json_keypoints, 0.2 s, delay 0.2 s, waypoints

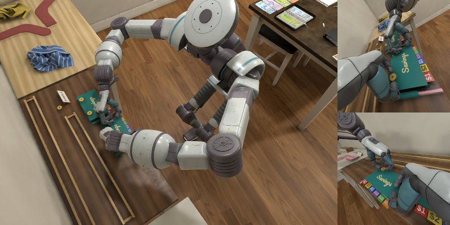R 645 -118 22, -18 62 -77, 96 29 1, 6, tips 27 40 132, 26 77 134, 9 54 91. L 728 3 29, 0 0 -100, -13 99 0, 18, tips 24 -31 133, 26 -85 135, 9 -54 92. Camera 874 633 1218, -34 -43 -83, -80 60 1
{"right": {"points": [666.1, -191.9, 114.3, 632.4, -121.4, 22.3, 657.0, -113.8, 22.7], "thumb": [26.9, 39.7, 132.3], "index": [26.5, 77.3, 133.9], "middle": [8.9, 54.4, 91.2]}, "left": {"points": [728.4, 3.2, 149.1, 725.7, 22.2, 29.1, 730.8, -15.9, 29.1], "thumb": [24.3, -30.8, 133.0], "index": [25.7, -85.3, 134.6], "middle": [9.0, -54.0, 92.2]}}

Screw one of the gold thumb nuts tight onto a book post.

{"right": {"points": [666.7, -191.3, 108.3, 631.8, -121.4, 16.2, 657.8, -113.3, 16.5], "thumb": [24.4, 38.6, 133.3], "index": [26.3, 77.4, 134.6], "middle": [8.9, 54.5, 91.0]}, "left": {"points": [726.1, 5.7, 149.1, 717.4, 20.8, 28.8, 736.8, -12.4, 29.4], "thumb": [24.4, -30.9, 133.0], "index": [25.8, -85.2, 134.8], "middle": [9.0, -54.0, 92.4]}}
